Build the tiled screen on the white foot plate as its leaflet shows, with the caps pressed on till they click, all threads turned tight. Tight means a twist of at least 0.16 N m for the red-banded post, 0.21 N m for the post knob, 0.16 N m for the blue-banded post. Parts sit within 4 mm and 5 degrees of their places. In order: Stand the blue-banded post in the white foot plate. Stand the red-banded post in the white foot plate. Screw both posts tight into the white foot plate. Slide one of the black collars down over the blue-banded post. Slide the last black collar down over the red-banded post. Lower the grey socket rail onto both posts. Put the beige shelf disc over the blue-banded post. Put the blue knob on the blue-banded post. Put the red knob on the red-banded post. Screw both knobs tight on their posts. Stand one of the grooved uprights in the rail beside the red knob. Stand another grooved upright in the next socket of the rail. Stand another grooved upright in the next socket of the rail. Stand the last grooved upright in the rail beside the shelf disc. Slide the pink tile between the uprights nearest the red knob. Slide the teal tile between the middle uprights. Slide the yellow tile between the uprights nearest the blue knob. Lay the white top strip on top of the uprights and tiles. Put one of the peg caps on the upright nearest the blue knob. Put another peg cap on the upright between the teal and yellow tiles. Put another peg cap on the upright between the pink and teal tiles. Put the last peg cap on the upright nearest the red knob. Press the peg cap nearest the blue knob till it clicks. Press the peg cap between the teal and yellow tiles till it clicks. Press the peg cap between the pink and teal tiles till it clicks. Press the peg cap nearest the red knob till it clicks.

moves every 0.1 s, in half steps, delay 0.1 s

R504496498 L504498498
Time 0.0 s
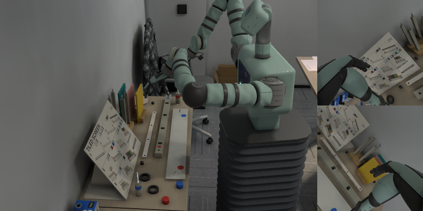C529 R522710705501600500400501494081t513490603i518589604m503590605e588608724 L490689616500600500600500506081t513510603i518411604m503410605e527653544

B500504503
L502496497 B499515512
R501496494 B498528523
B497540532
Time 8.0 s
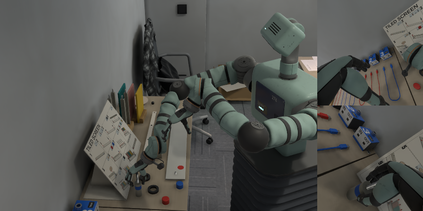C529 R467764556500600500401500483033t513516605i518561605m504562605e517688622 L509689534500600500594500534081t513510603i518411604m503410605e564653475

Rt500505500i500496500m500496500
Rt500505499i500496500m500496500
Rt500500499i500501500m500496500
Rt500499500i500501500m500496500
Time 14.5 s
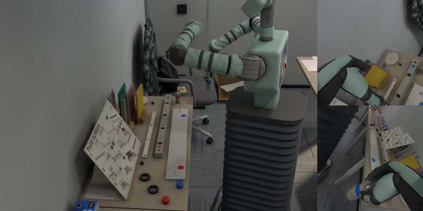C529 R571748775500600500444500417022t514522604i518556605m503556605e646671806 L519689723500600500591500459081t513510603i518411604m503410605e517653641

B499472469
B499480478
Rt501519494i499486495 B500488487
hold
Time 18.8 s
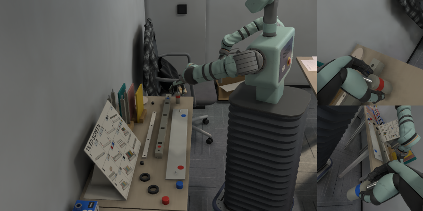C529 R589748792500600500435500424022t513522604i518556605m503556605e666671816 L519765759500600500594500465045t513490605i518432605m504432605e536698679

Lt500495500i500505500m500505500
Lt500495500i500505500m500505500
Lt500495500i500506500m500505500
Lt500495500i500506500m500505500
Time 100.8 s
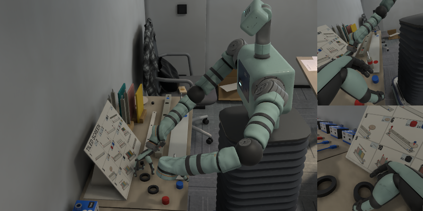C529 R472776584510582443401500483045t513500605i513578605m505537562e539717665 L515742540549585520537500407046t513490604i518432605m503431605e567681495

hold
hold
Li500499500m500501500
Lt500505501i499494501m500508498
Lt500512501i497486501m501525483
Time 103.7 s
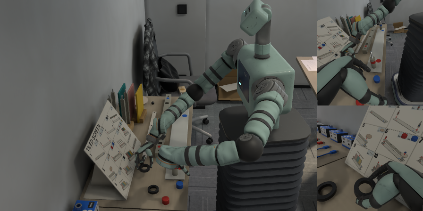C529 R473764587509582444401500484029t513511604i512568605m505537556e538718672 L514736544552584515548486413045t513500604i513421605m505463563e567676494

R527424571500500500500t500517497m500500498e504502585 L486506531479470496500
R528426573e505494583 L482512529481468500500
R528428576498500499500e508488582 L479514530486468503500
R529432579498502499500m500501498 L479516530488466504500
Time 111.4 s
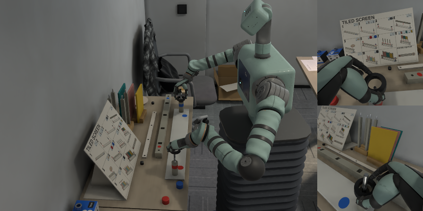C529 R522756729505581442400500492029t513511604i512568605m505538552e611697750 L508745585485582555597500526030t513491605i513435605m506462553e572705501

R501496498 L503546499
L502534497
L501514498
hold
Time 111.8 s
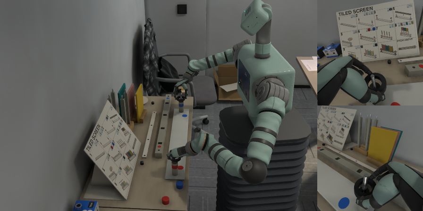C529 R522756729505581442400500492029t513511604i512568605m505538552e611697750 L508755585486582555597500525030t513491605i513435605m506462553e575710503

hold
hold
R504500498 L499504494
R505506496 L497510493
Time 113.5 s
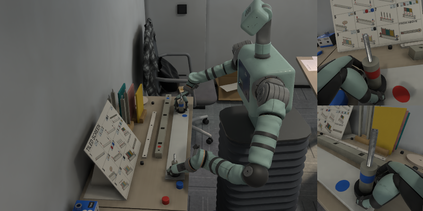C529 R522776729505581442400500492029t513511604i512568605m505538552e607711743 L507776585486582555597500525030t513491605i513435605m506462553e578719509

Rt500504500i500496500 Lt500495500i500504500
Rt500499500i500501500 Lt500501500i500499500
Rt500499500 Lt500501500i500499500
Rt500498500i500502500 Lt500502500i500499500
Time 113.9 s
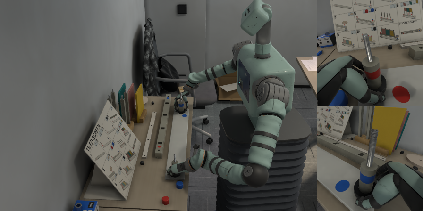C529 R522776729505581442400500492032t513509604i512569605m505538552e607711743 L507776585486582555597500525033t513493605i513433605m506462553e578719509

Rt500498500i500502500 Lt500502500i500498500
Rt500494500i500505500m500500502 Lt500505500i500493500m500500501
Rt500490500i500510500m500499505 Lt500509500i500488500m500501505
Rt500492500i500508500 Lt500506500m500502506
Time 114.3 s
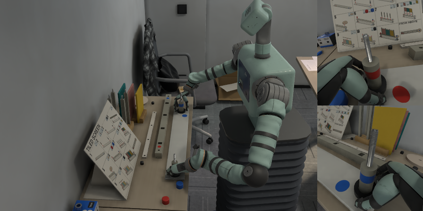C529 R522776729505581442400500492037t513505604i512573605m505538553e607711743 L507776585486582555597500525039t513496605i512428605m506462553e578719509

Rm500500505 Lm500501506
R502494501m500500505 L502494497m500500505
R502478513m500500505 L506478487
R500460523 L509462475
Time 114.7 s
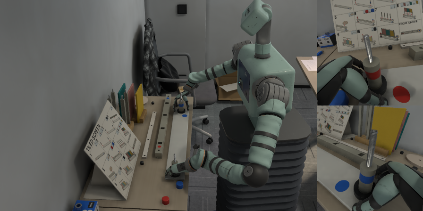C529 R522775729505581442400500492047t513499604i512579605m505537560e607711743 L507775584486582555597500525047t513501605i512420605m506464561e578718509

R500446526 L509448470
R501436524e504454524 L507436474e499452464
R499422521 L506422478e493444465
R501414514 L505414484e491444469
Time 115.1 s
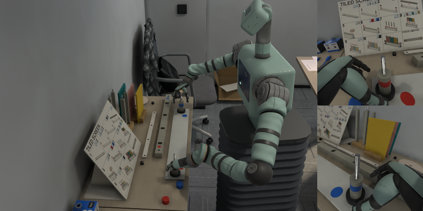C529 R522763735505581442400500492047t513499604i512580605m505537562e608703748 L509762579485582555597500525047t513501605i512420605m506463562e579710502

R501426510 L505426489
R501446506 L504448493
R501470503 L502470497
R500488500
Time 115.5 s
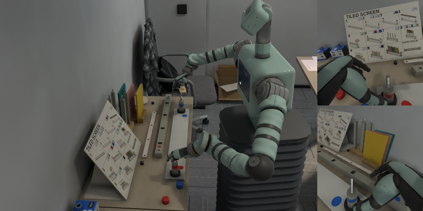C529 R522749737505581442400500492047t513499604i512580605m505537562e610692752 L510749577485582555597500525047t513501605i512420605m506463562e578700497

L501498498
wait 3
Lm500500501
Lt500502500i502497500m499499510
Lt500505500i503494500m498489529
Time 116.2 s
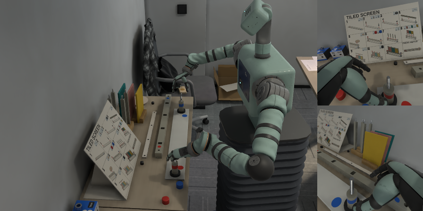C529 R522749737505581442400500492047t513499604i512580605m505537562e610692752 L510748577486582555597500525047t513501605i512420605m506463562e578700496

Lt500508499i504492499m498463540
Lt500507499i504494499m499451532
Lm500463514
Lm500478501
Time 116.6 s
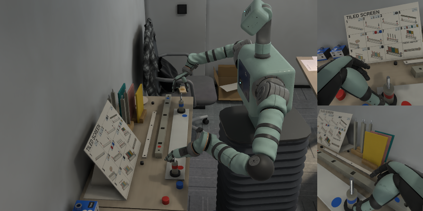C529 R522749737505581442400500492047t513499604i512580605m505537562e610692752 L510748577486582555597500525073t513508604i517412605m503433604e578700496

Lm500490499
hold
hold
Ri501501500m500500501
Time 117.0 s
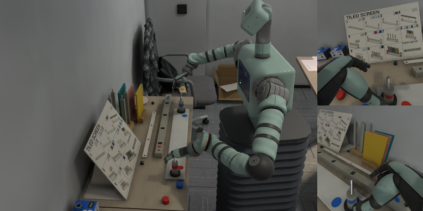C529 R522749737505581442400500492047t513499604i512580605m505537562e610692752 L510748577486582555597500525081t513510603i518411604m503410605e578700496

Rt500498500i502503500m500500510
Rt500495500i503506500m499508527
Rt500492499i504508499m498531539
Rt500493499i504506499m499550531
Rm500539515
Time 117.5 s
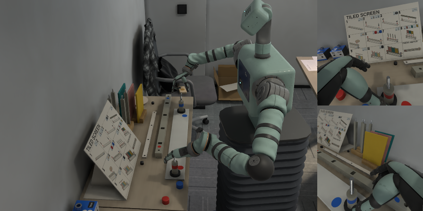C529 R522749737505581442400500492059t513494604i515586605m504545590e610692752 L510748577486582555597500525081t513510603i518411604m503410605e578700496

Rm500526502
hold
hold
L488484516494502499500t500490501i500505501m500506500
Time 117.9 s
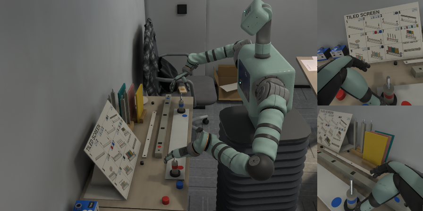C529 R522749737505581442400500492081t512490603i518589604m503587605e610692752 L510748577486582555597500525081t513510603i518411604m503410605e578700496

Rm500501500 L471470536488504497500t500484501i500511501m500511500
L456462555480506497500i500512501m500512500
L445458570476508497500t500495500i500511500m500512500e395496564
L440464578472508497500t500497500i500504500m500505500e387490581
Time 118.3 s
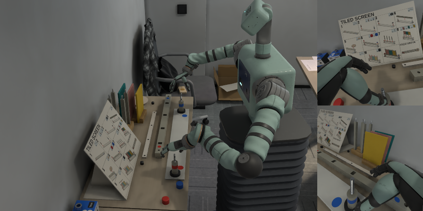C529 R522748737505581442400500492081t512490603i518589604m503589605e610692752 L504744584488587548598501522064t513497604i518421606m503420605e566700502

L438474582470510496500i500503500m500504500
L438488582470510496500t500493500i500501500m500500499
L439504580472510497500t500499500m500502500
R504496498 L443524578473508498500
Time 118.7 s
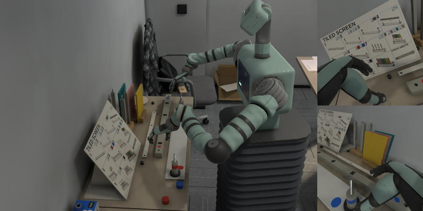C529 R521749737505581442400500492081t512490603i518589604m503589605e610692752 L489739601495596528599501515054t513493604i518427606m503426605e543698523

L446542572475508499500
L450554566478508498500
L456560555480506497500
L468552541486504501500
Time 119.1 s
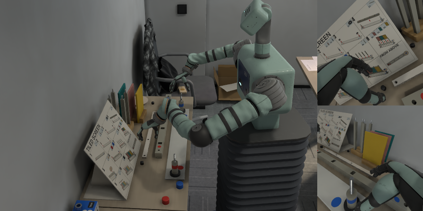C529 R522749737505581442400500492081t512490603i518589604m503589605e610692752 L477748618499600508600500508053t513493604i518427606m503428605e532698548

L480540525492504502500
L491520511497502501500
hold
hold
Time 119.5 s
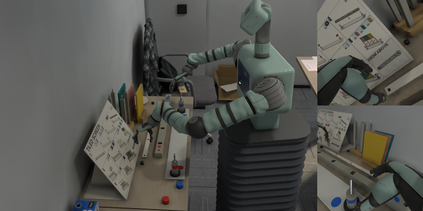C529 R522749737505581442400500492081t512490603i518589604m503589605e611692752 L471757625501600500600499505054t513493604i518427606m503428605e532700561

hold
hold
hold
L501500498
Le498494503
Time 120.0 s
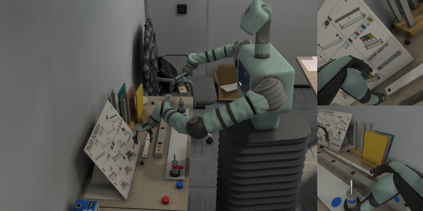C529 R522749737505581442400500492081t512490603i518589604m503589605e610692752 L471757624500600500600500505054t513493604i518427606m503428605e532700561

hold
hold
hold
B496499495
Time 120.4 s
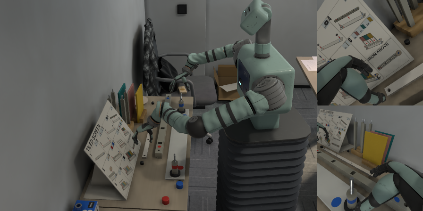C529 R522749737505581442400500492081t512490603i518589604m503589605e610692752 L471758624500600500600500505054t513493604i518427606m503428605e531699561

B484495481
B471490465
B463487455
B463488456
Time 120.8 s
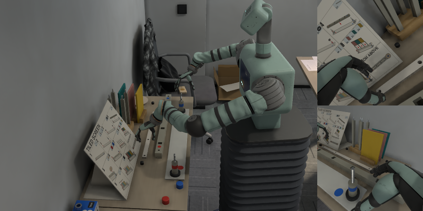C529 R533749744502581442400501498081t512490603i518589604m503589605e625692754 L477759634501600501600499500054t513493604i518427606m503428605e535699568

B472491467
B488496485
hold
hold
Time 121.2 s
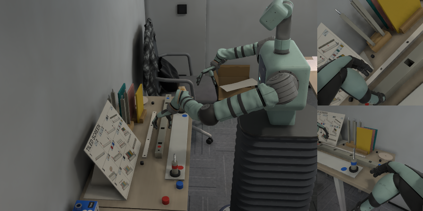C529 R563748756494581441400499508081t512490603i518589604m503589605e649691756 L495756653499600500599501490054t513493604i518427606m503428605e542699580

hold
hold
hold
hold
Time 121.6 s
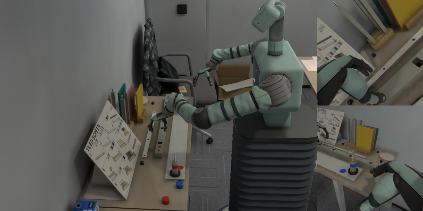C529 R557749755496581442400501507081t512490603i518589604m503589605e648692756 L490759651501600500599499490054t513493604i518427606m503428605e541699579

hold
L494502494500500500500
hold
R498498496t500502501i500497501m500497500 L501500498
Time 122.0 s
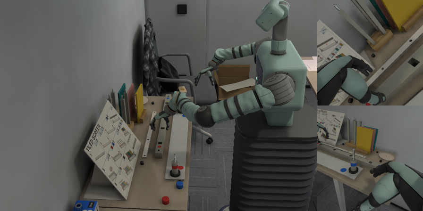C529 R559749755496581442400500507081t512490603i518589604m503589605e648692756 L492758651500600500599500490054t513493604i518427606m503428605e541699579

R485502493507500500500t500508501i500492501m500491500 L504508500
R463506487514500499500t500512501i500489501m500488500 L504520500
R439510481520502498500t500512501i500488500m500488500 L501526498
R420516477524502499500i500496499m500495500 L498522496
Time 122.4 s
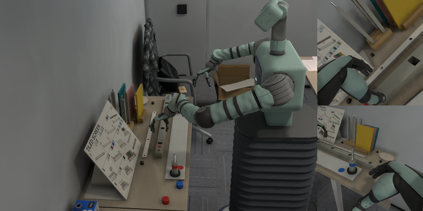C529 R554750754496584446400500507073t512495604i518581606m503581605e645691757 L492761651500600500599500490054t513493604i518427606m503428605e542700580

R414518473527502498500t500505499i500496500m500495500 L498512496
R414518473527502498500t500503498i500497500 L502502497
R414518473527502498500t500498500i500494500m500496500
R414518473529500499500t500499500i500499500m500499500
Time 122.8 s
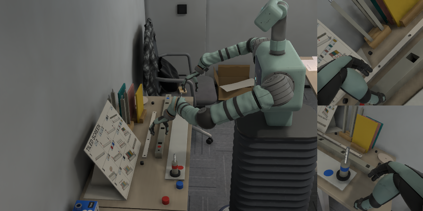C529 R535755749498593463400501509056t513505605i518574605m503574605e629691760 L491764651500600500599500490054t513493604i518427606m503428605e543702581

R412516474529500499500t500503500i500499500m500499500
R414518473529502499500t501511499i500496500m500497500
R416518472529502499500t500501499i500501500m500501500
R421516475527502498500t500498500m500501500
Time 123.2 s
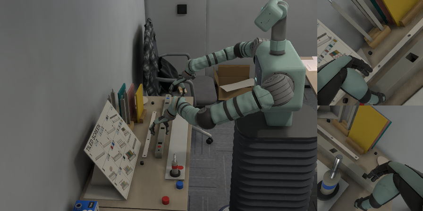C529 R516761745499599483400501509051t513508605i518571605m503572605e610698756 L491764651500600500599500490054t513493604i518427606m503428605e543702581

R438512478520502498500
R458508484514502499500t500498500
R480504490
R496498495504500500500
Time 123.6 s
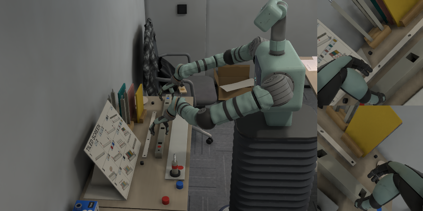C529 R501764741501600499401501510054t513506605i518572605m503573605e596704749 L491764651500600500599500490054t513493604i518427606m503428605e543702581

hold
hold
hold
hold
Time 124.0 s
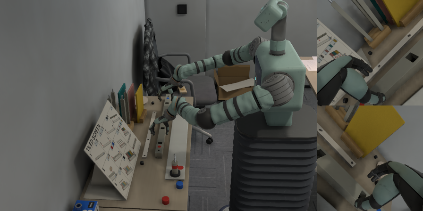C529 R501764741500600500401500510054t513506604i518572605m503573605e595704748 L491764651500600500599500490054t513493604i518427606m503428605e543702581

R503496499
hold
R503496499
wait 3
R504512498 L503512499
R506528499 L504528500
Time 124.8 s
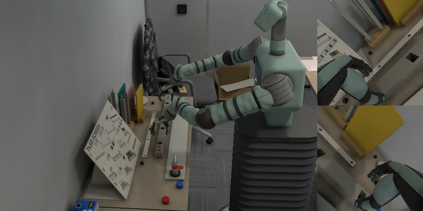C529 R501764741500600500401500510054t513506604i518572605m503573605e595704749 L491764651500600500599500490054t513493604i518427606m503428605e543702581

R506534499 L504534500
R504534498 L502534497
R502528497 L502530497
R500520496 L502520497
